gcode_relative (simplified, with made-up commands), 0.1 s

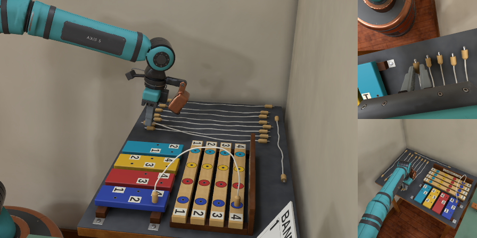R 583 -178 51, -13 11 -99, 63 77 0, 13. Base. Camera 45 -1278 642, 46 78 -43, 86 -51 0

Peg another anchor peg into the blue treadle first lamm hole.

G91 G1 X0.0 Y0.0 Z0.0 A0.0 B0.0 C0.0 S0.0
